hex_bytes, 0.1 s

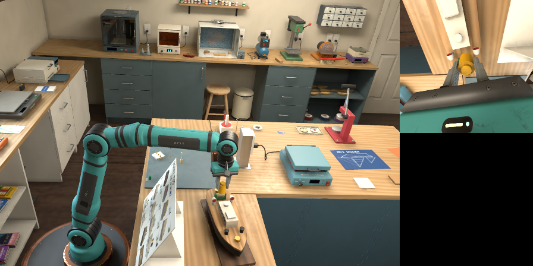R 157 929 1129, -1 100 0, -97 0 -23, 33. Base. Camera 1127, 3 51 86, 100 -6 0

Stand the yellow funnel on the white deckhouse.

8567ED837800800800BB9800800800
